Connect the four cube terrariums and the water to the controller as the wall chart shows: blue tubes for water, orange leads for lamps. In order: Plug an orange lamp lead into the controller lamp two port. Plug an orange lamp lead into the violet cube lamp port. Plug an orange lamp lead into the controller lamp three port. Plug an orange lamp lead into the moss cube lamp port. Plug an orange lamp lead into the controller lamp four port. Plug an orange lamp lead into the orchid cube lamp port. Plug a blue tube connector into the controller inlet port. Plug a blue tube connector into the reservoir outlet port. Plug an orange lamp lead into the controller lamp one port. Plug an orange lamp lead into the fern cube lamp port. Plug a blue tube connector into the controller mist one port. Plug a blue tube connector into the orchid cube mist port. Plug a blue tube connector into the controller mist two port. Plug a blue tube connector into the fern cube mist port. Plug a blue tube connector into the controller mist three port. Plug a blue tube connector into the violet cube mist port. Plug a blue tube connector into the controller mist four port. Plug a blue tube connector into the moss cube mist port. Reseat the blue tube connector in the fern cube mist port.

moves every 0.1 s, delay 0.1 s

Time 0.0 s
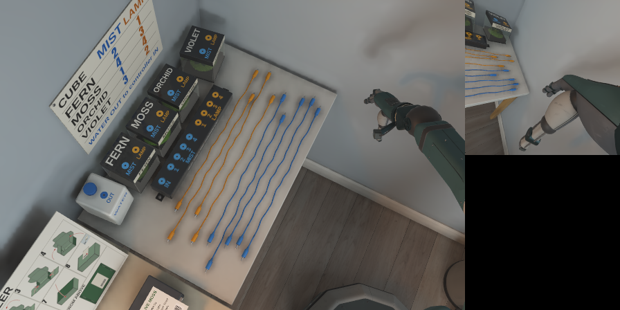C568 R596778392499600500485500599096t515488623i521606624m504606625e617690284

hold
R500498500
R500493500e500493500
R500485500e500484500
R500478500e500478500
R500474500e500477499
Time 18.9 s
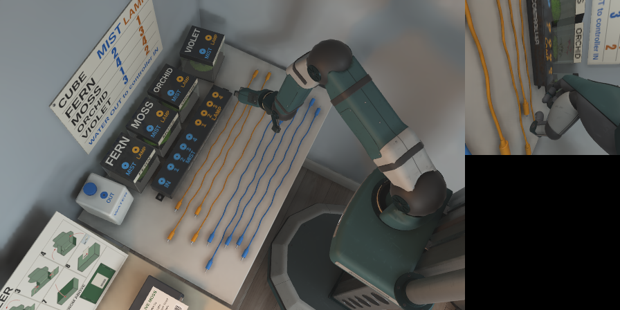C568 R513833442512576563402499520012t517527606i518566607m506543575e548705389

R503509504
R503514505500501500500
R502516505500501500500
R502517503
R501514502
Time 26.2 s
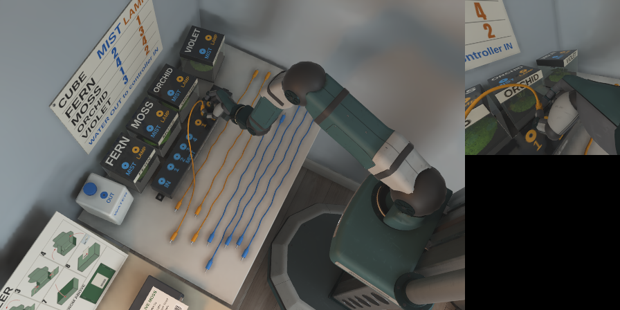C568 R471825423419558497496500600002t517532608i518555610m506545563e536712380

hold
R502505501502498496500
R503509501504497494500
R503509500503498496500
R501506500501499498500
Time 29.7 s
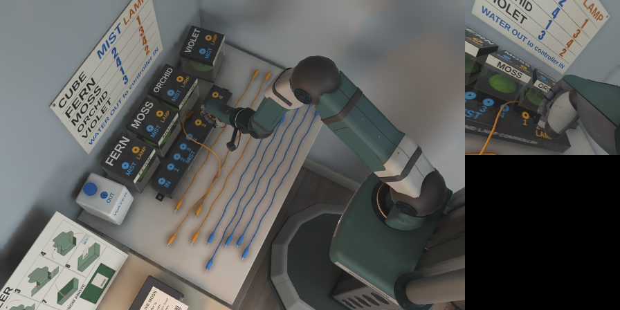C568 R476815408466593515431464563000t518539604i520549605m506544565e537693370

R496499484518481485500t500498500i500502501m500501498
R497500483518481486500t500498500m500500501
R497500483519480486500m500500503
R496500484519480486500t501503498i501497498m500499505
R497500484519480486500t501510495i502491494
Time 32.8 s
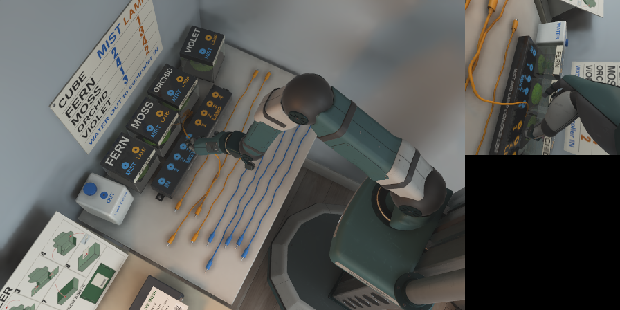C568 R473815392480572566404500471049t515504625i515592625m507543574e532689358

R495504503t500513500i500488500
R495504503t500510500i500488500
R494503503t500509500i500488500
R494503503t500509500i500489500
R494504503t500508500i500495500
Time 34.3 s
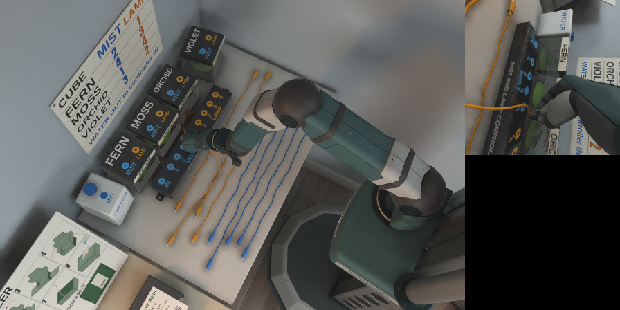C568 R464821397480572567404500471000t516536622i516557623m506543571e528697360

R496502502m500500501
R497502501
hold
hold
hold
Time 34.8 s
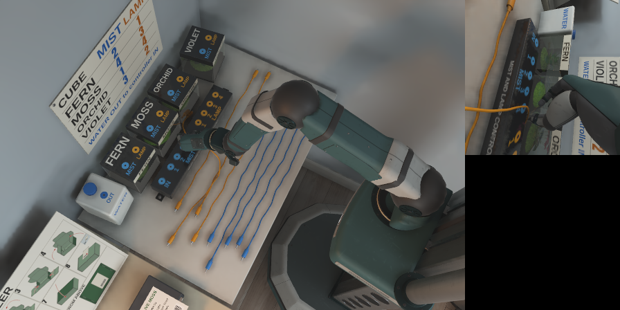C568 R462822398480572567404500471011t515528624i515565625m507543574e527699360

hold
hold
R500500501
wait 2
R501503499
R501507499
R501511499
R502512499
R502511499
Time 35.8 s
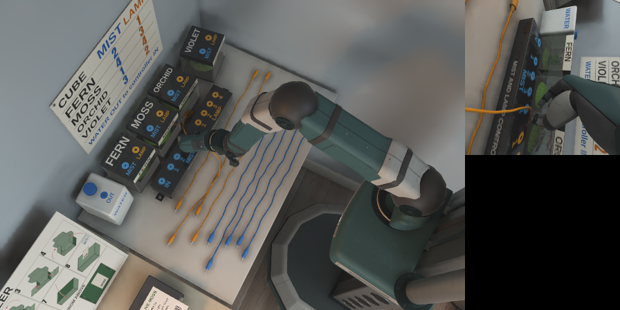C568 R463825397480572567404500471011t515528624i515565625m507543574e527701361

R501510500
R500508500
R500505500
R500503500
R500501500
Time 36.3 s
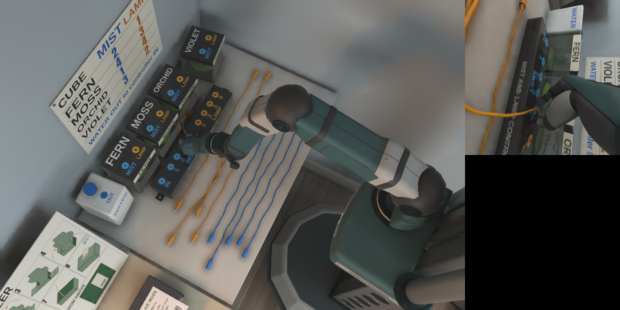C568 R463830397480572567404500471011t515528624i515565625m507543574e525705361

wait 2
Rt500504500i500496500
hold
Ri500496500
Rt500503500i500496500
Rt500503500i500496500
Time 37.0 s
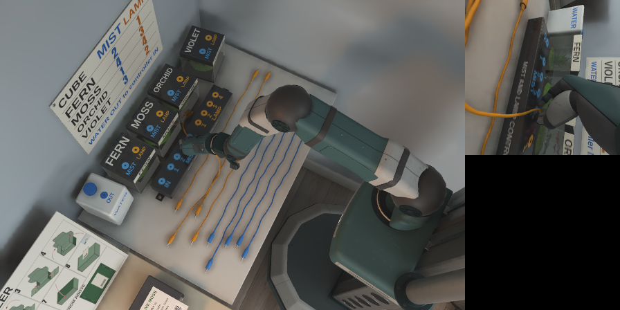C568 R463830397480572567404500471006t515532624i516562625m507543574e525706361

Rt500503500i501495500
Rt500503500i501495500
Rt500503500i501495500
Rt500503500i501495500
Rt500504500i501494499
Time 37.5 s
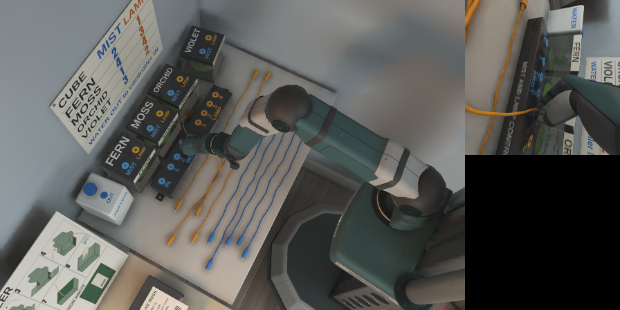C568 R463830397480572567404500471000t516535624i516556626m507543574e525705361

Rt500504500i501493499
Rt500504500i501493498
Rt499505500
Rt499506500i501493498
Rt500507499i501494498
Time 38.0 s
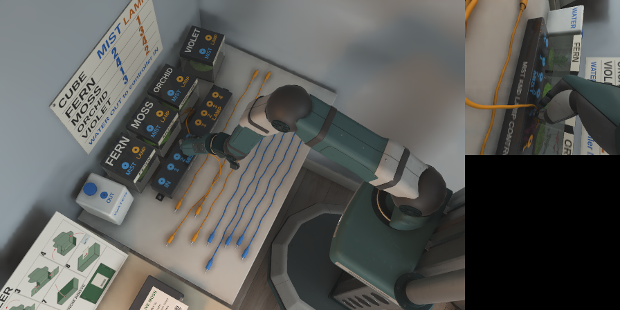C568 R463830397480572567404500471000t516538625i517554626m507543574e525705361

Rt500507497i501492497
Rt501513495i503485495m500500497
Rt501518493i503479492
Rm500500497
Rm500500497
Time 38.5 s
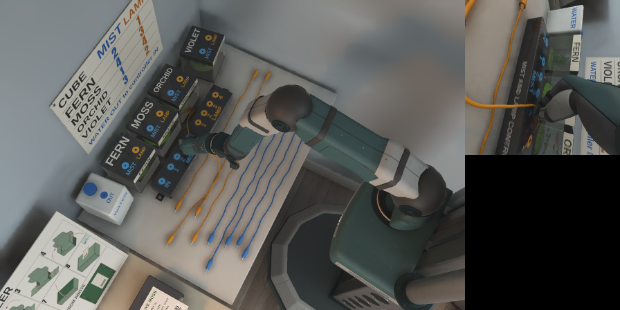C568 R463829397480572567404500471000t517541625i519552626m507543572e525705361

Rm500500497
Rm500500497
Rm500500497
Rm500500497
Rm500500497
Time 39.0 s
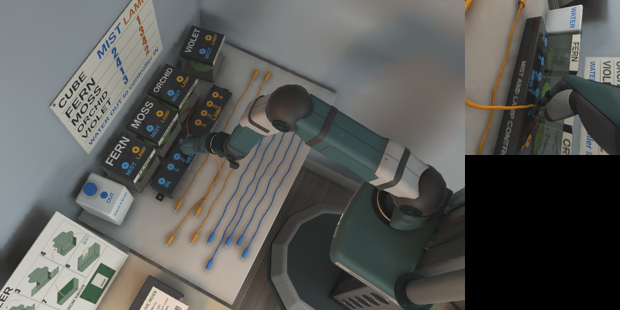C568 R463829397479572567404499471000t518541625i520552626m507543568e525705361

Rm500500497
Rm500501498
Rm500501498
Rm500501499
Rm500501499
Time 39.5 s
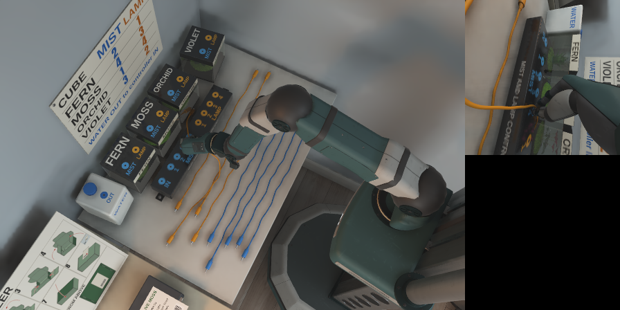C568 R463829397479571567404499471000t518541625i520552626m507544564e525705361

hold
hold
R502498500
R503491501
R502483503499501500500
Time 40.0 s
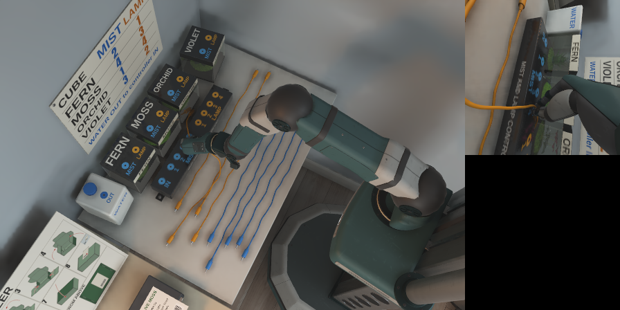C568 R463828397480572567404500471000t518541625i521551626m507545563e526705361

R503478504t498512495i498487495
R505478504499502500500t497508497i497492497
R506478504
R507479505499502499500m500500501
R509479506498503499500
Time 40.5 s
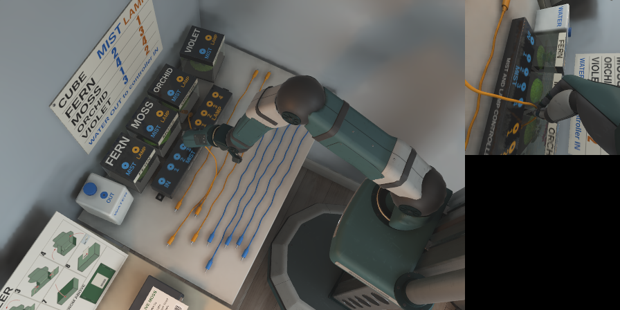C568 R465817399482573566404500474000t515541625i516552626m507545563e530695361

R510480506498503500500
R512481506498503500500
R511483506497504499500
R510484505497503499500
R508489504498502499500
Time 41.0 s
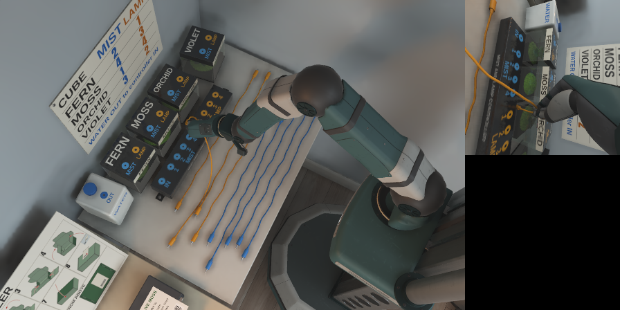C568 R471808402486576564402500480000t515540625i516552626m507545564e536685360

R506492503499502500500
R504496502
R502498502
hold
hold
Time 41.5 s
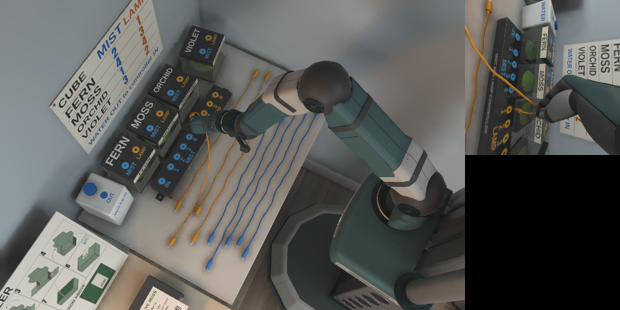C568 R473804403488577563402500482000t515540625i516552626m507545564e538681360

R500500500
hold
hold
R501496501
R502491501499501500500
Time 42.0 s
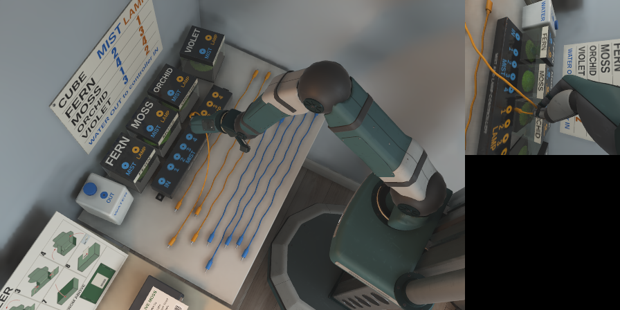C568 R473804403488577563402500482000t515540625i516552626m507545564e538681360

R503487502498502500500
R503484503498502500500
R505485505498503499500
R508487507497504499500
R511492509496505499500
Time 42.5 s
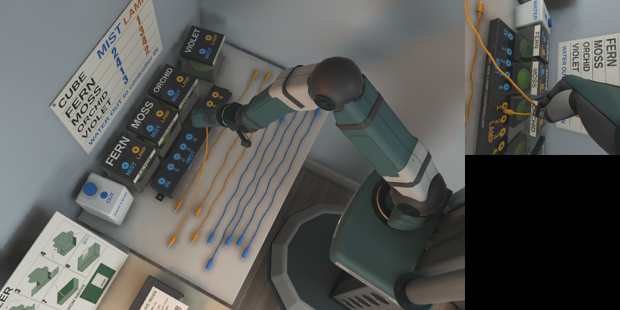C568 R475798405491579561401500486000t515540625i516552626m507545564e543676359

R512496510496506500500
R512499510497505500500
R511500509498504500500
R509500507498504500500
R506501505498503500500
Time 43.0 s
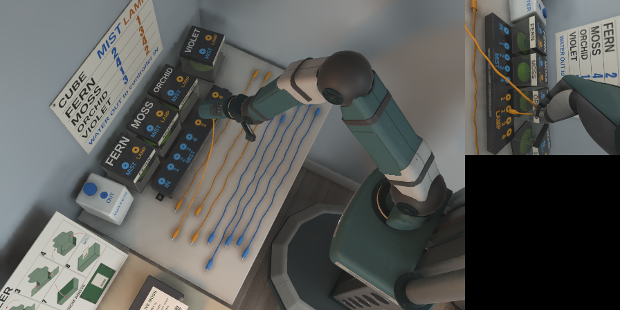C568 R481796409496582557400500494000t515540625i516552626m507545564e546673360

R503501503
hold
hold
hold
hold
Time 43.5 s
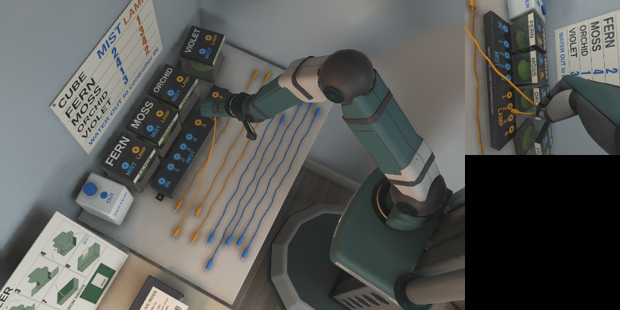C568 R482797410498583556400500496000t515540625i516552626m507545564e547673361

hold
hold
hold
hold
hold
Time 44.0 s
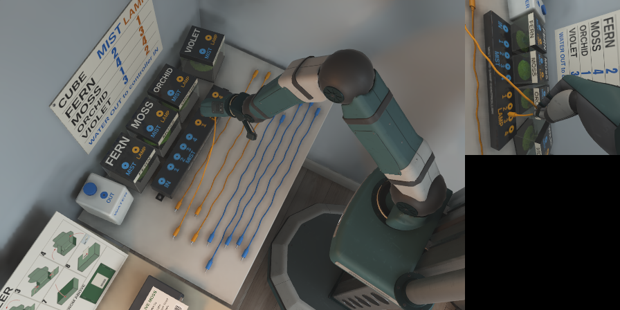C568 R482797410498583556400500496000t515540625i516552626m507545564e547673361

hold
hold
hold
hold
hold
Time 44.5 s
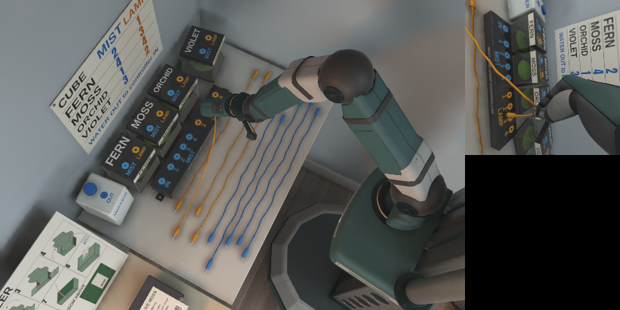C568 R482797410498583556400500496000t515540625i516552626m507545564e547673361

hold
hold
hold
hold
hold
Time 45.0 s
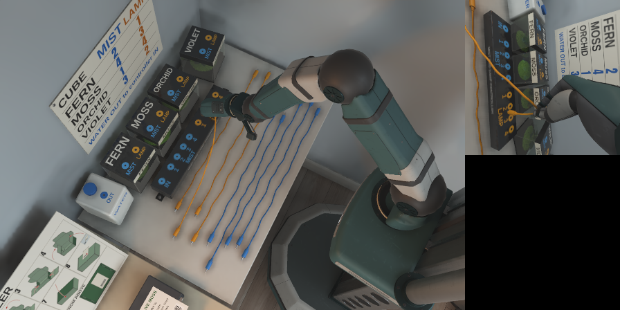C568 R482797410498583556400500496000t515540625i516552626m507545564e547673361

hold
hold
hold
hold
hold
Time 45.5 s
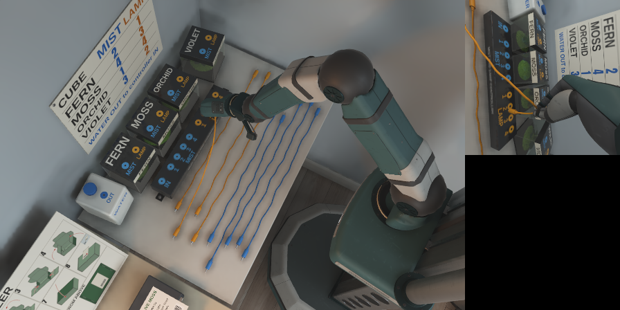C568 R482797410498583556400500496000t515540625i516552626m507545564e547673361

hold
hold
hold
hold
hold
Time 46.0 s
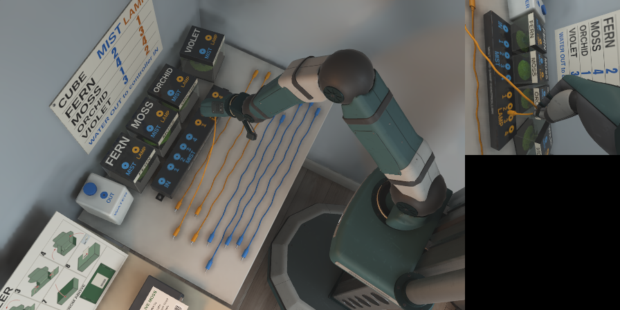C568 R482797410498583556400500496000t515540625i516552626m507545564e547673361

hold
hold
hold
hold
hold
